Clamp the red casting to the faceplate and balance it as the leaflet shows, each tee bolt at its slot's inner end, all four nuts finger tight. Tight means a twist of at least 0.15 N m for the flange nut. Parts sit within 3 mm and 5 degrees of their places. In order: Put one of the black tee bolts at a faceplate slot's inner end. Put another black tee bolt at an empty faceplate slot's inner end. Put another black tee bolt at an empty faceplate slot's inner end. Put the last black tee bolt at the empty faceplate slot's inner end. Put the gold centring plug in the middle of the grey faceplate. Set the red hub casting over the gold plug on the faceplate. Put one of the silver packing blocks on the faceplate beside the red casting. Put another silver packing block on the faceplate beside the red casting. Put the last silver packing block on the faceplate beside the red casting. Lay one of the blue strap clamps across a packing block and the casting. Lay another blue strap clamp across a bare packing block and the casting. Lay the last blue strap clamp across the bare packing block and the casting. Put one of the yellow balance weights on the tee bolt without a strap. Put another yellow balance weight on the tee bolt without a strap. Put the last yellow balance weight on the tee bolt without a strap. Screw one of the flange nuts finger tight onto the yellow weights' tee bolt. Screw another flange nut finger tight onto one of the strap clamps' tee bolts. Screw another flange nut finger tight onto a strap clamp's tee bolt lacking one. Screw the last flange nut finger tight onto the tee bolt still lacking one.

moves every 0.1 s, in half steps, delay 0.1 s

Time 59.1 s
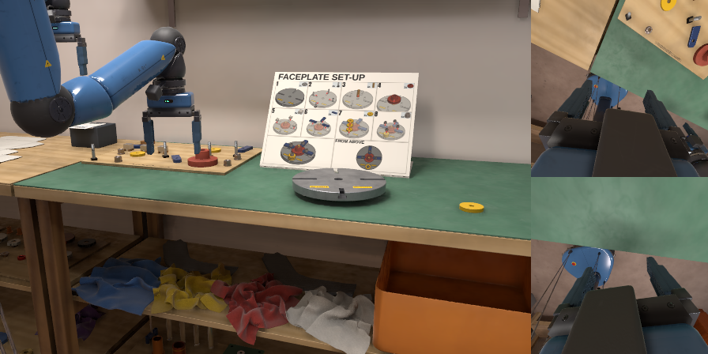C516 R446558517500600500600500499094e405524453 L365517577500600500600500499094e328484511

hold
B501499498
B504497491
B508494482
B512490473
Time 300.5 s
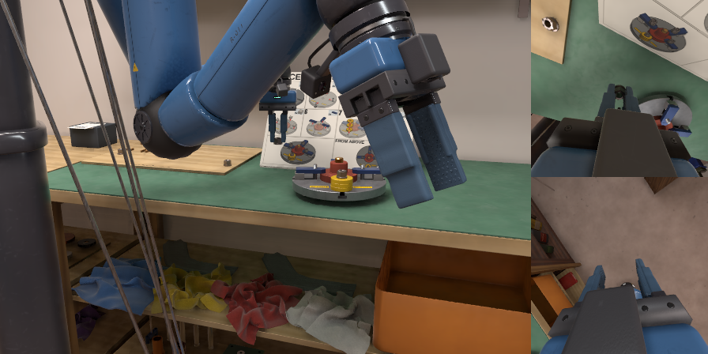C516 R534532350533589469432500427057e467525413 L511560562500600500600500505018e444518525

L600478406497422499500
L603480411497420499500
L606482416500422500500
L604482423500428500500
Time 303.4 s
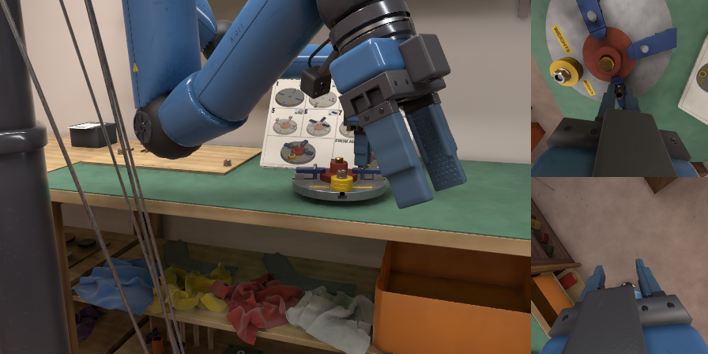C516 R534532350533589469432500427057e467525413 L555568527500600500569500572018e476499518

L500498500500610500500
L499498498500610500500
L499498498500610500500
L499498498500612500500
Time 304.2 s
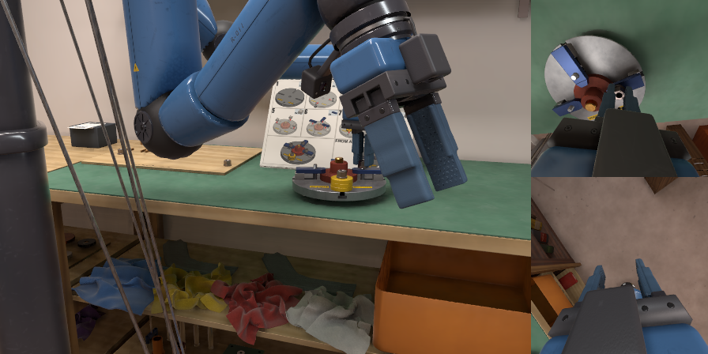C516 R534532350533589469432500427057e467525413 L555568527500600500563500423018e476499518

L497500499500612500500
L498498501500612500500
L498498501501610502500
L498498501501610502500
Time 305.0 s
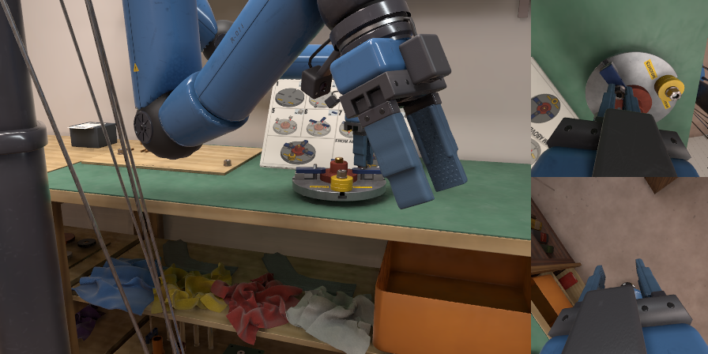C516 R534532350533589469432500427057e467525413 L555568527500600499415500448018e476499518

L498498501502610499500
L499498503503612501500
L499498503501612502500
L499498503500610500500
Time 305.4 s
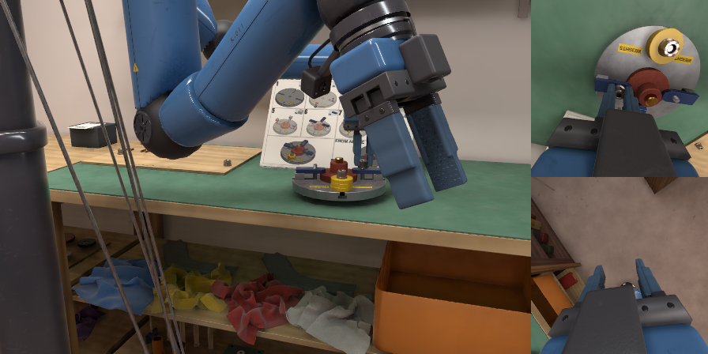C516 R534532350533589469432500427057e467525413 L555568527500600499405500530018e476498518

L499500503500610500500
L501500502502612499500
L501498502501604497500
L501498502499564498500
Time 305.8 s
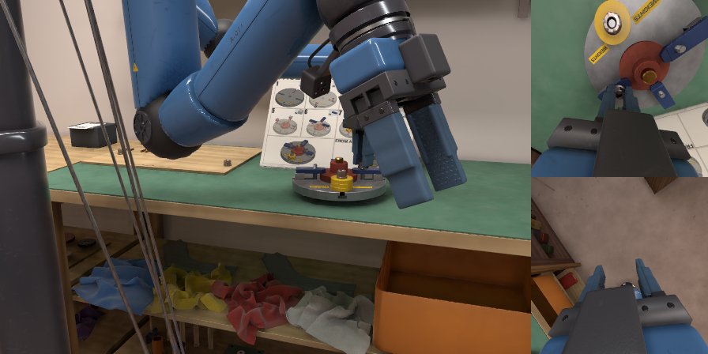C516 R534532350533589469432500427057e467525413 L555568527500600500457500590018e476499518

hold
L500500500502502499500
hold
hold
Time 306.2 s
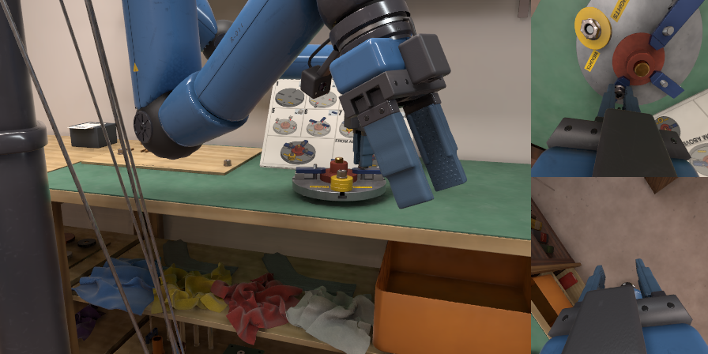C516 R534532350533589469432500427057e467525413 L555568527500600500466500594018e476499517

L500498500500502500514
L501498502500502500509
hold
hold
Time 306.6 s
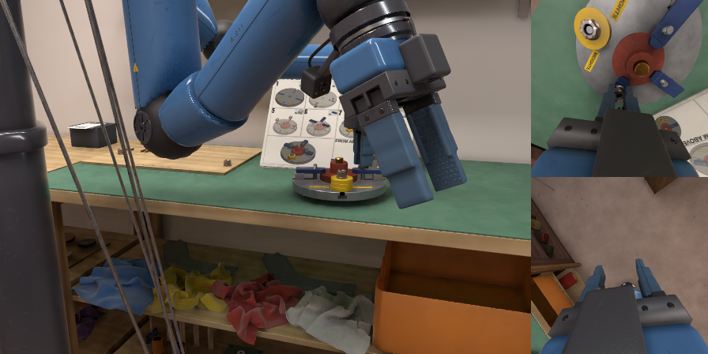C516 R534532350533589469432500427057e467525413 L555568527500600499466500594020e476499518

hold
hold
L497500499500492500500
L499500498500450500500
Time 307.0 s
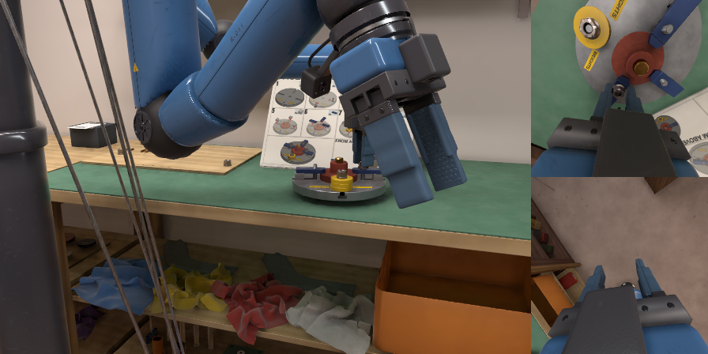C516 R534532350533589469432500427057e467525413 L555568527500600500464500593027e476499518

L499500498500408500500
L500500500500390500500
L500500500500388500500
L500500500500386500500
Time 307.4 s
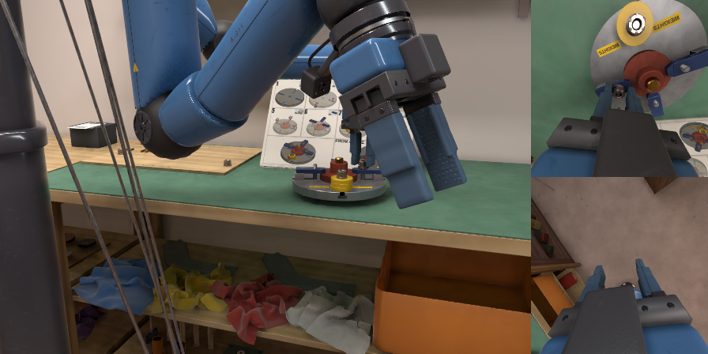C516 R534532350533589469432500427057e467525413 L555568527500600500409500541027e476499517

L500500500500386500500
L498498501500386500500
L500498500500386500500
L500500500498386501500
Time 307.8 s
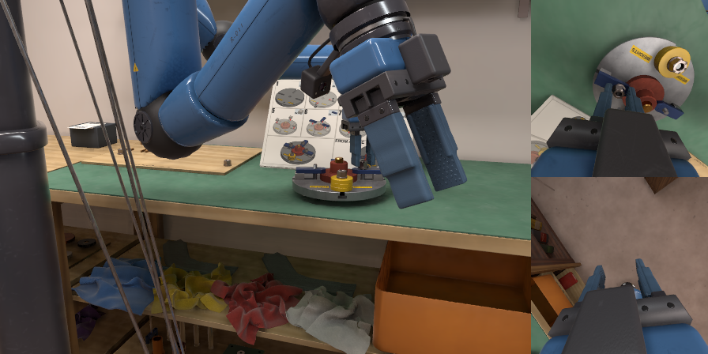C516 R534532350533589469432500427057e467525413 L555568527500600500410500457027e476499517

L500500500498386501500
L498500501501386502500
L500498500501388502500
L500498500500388500500
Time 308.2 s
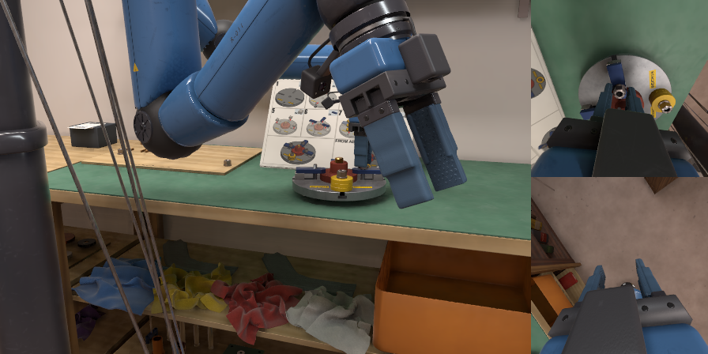C516 R534532350533589469432500427057e467525413 L555568527500600500475500403027e476498517

L500500500500386500500
L498500501500386500500
L500498500500386500500
L500500500500386500500
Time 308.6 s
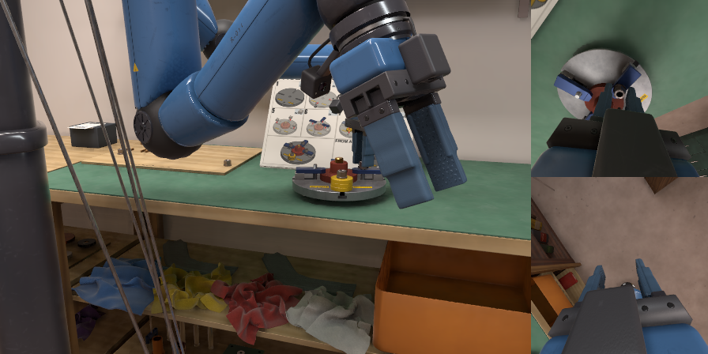C516 R534532350533589469432500427057e467525413 L555568527500600500558500419027e476498517

L500500500500386500500
L500500500500386500500
L500500500500386500500
L500498500500386500500
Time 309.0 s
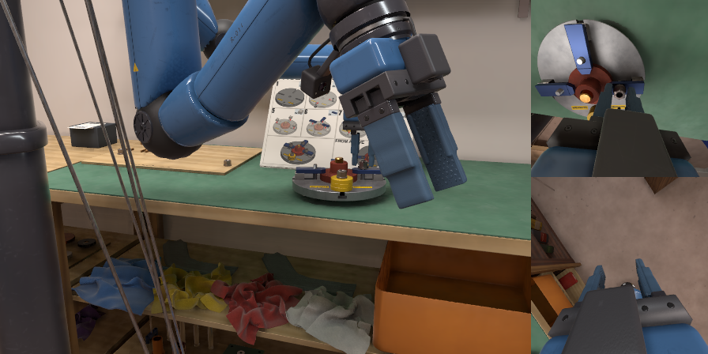C516 R534532350533589469432500427057e467525413 L555568527500600500600500493027e476498518

L498498501500386500500
L498500501500386500500
L499500498500396500473
L499500498500436500500
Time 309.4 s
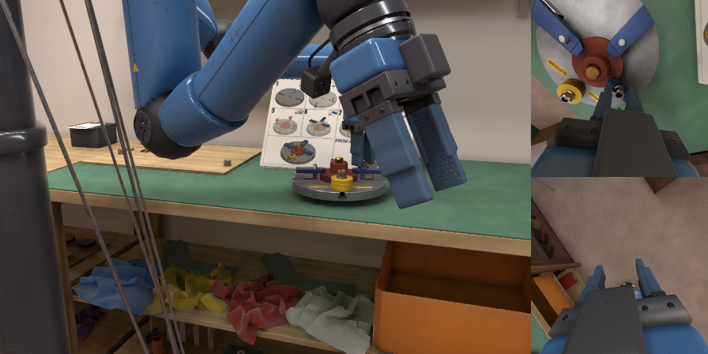C516 R534532350533589469432500427057e467525413 L555568527500600500572500570027e476499518

L500500500500478500500
hold
hold
hold
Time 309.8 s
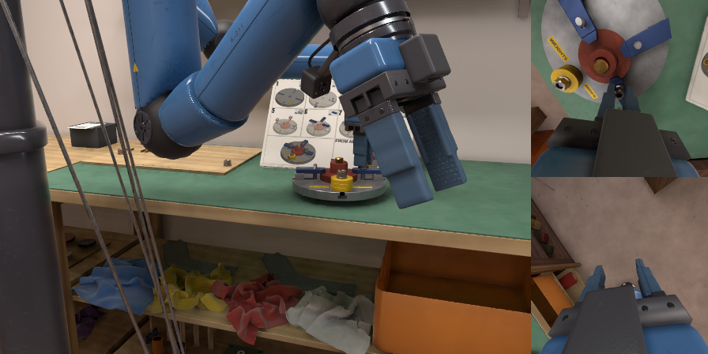C516 R534532350533589469432500427057e467525413 L555568527500600500565500576018e476498518

L500498500500508500500
L500498500500548500500
L500498500500592500500
L500498500500610500500
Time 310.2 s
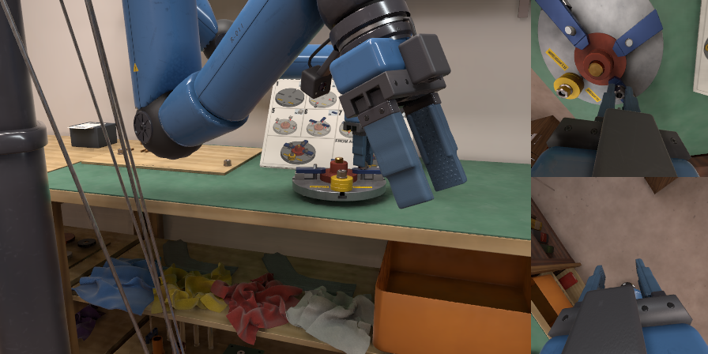C516 R534532350533589469432500427057e467525413 L555568527500600500588501548018e476498518

L500498500499612498500
L499498498499614498500
L499500498500614500500
L499500498500614500500
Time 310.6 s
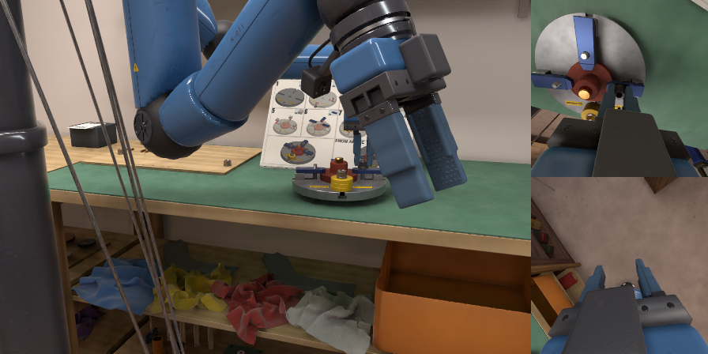C516 R534532350533589469432500427057e467525413 L555568527500600500594500465018e476499517

L497500499500614500500
L497500499500614500500
L497498499501614502500
L497498499501614502500
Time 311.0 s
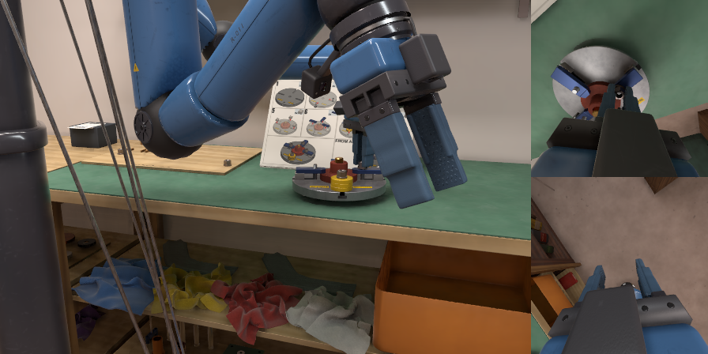C516 R534532350533589469432500427057e467525413 L555568527501600500533500406018e476499517

L498500501499614503500
L498500501499614503500
L498498501500614500500
L498498501500614500500
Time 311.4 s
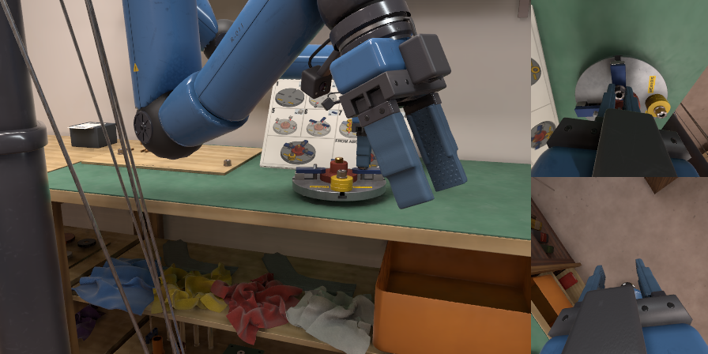C516 R534532350533589469432500427057e467525413 L555568527500600500449500414018e476499517

L498498501500614500500
L498500501500612500500
L498500501502614499500
L498498501502614499500
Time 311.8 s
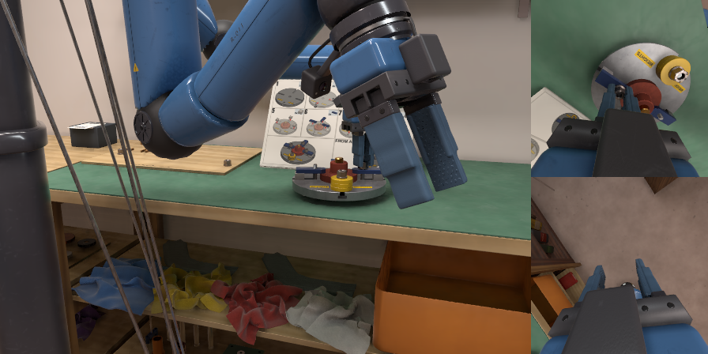C516 R534532350533589469432500427057e467525413 L555568527500600499401500484018e476499518

L498498501503614501500
L499500503503614501500
L499500503500614500500
L499498503500614500500
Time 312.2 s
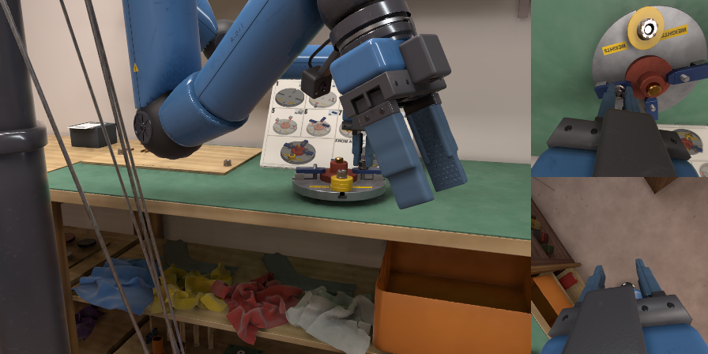C516 R534532350533589469432500427057e467525413 L555568527500600499425500566018e476499518

L499498503502606499500
L501498502502564499500
L501498502500522500500
hold
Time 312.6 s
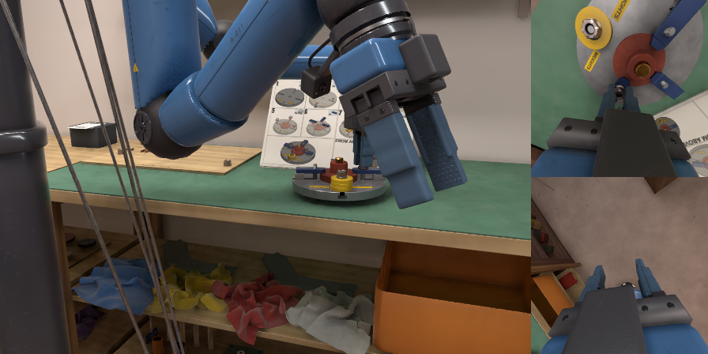C516 R534532350533589469432500427057e467525413 L555568527500600499466501594018e476498518

hold
L501498502502500499514
L501498502502500499509
hold
L500500500
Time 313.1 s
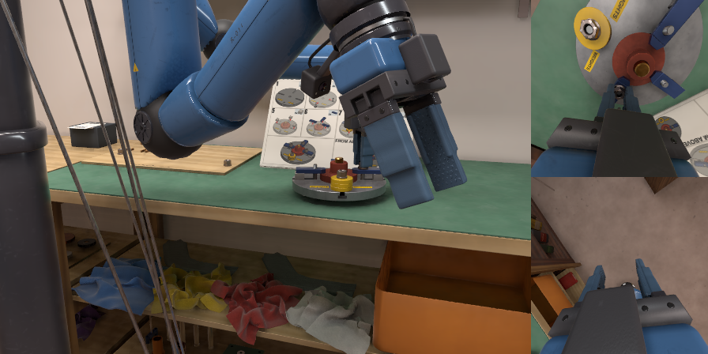C516 R534532350533589469432500427057e467525413 L555568527500600500466500594032e476498518

hold
hold
L497500499500492500500
L497500499500452500500
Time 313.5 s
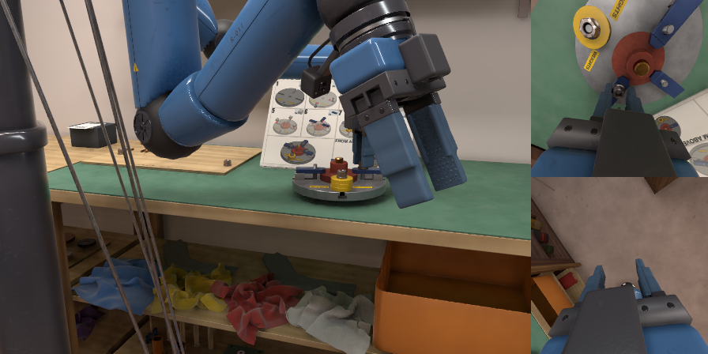C516 R534532350533589469432500427057e467525413 L555568527500600500465500594027e476499518

L500500500500408500500
L500498500500390500500
L500498500500386500500
L500500500500386500500
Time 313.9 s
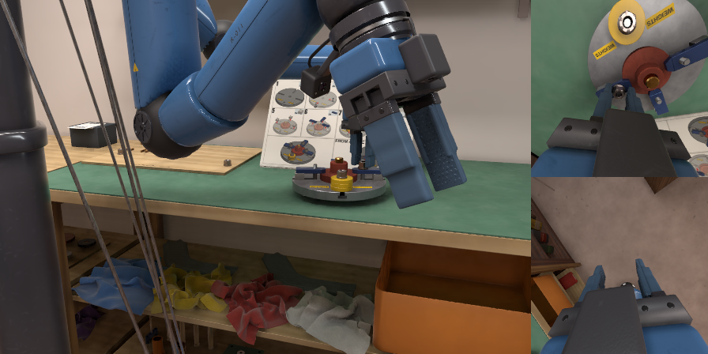C516 R534532350533589469432500427057e467525413 L555568527500600500414500551027e476499517

L500500500500386500500
L500500500500386500500
L500500500500386500500
L500498500500386500500
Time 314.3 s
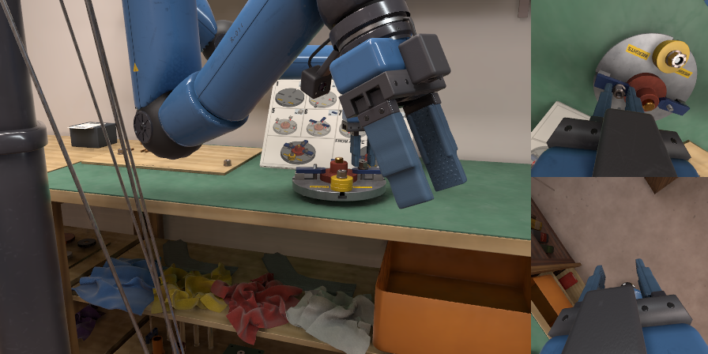C516 R534532350533589469432500427057e467525413 L555569527500600500406500466027e476499517

L500498500500388500500
L498500501498388501500
L498500501498386501500
L500500500500386500500
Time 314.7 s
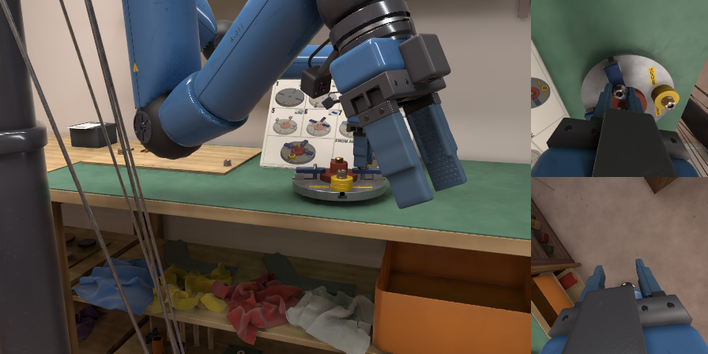C516 R534532350533589469432500427057e467525413 L555568527500600500465500406027e476499518

L500500500500386500500
L500498500500386500500
L500498500500386500500
L500500500500386500500
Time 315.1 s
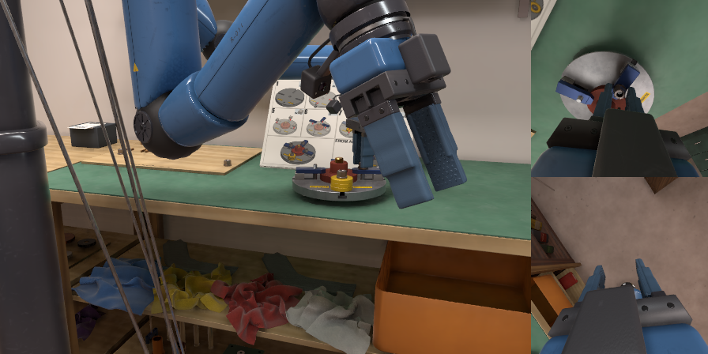C516 R534532350533589469432500427057e467525413 L555568527500600500549500413027e476499517

L500500500500386500500
L500498500500386500500
L500498500500386500500
L500500500500388500500
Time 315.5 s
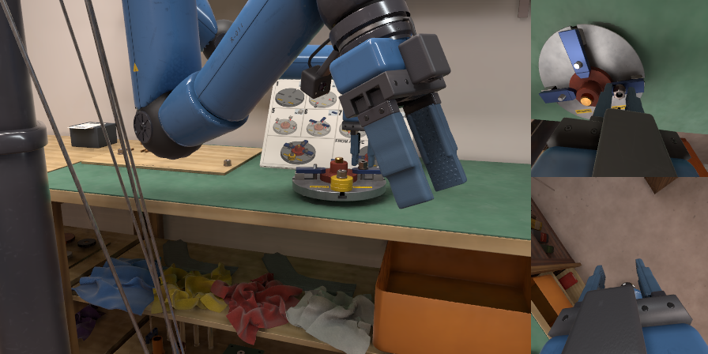C516 R534532350533589469432500427057e467525413 L555568527500600500598500482027e476498517

L498500501500388500500
L498500501500386500500
L500500500500394500473
L500498500499434498500
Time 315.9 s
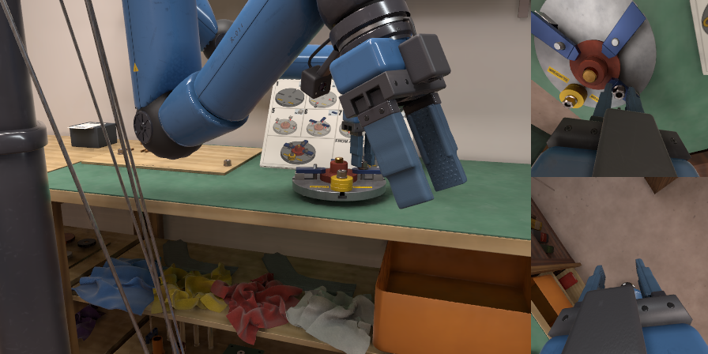C516 R534532350533589469432500427057e467525413 L555568527499600500578500563027e476498518

hold
L499500498500498500500
hold
hold
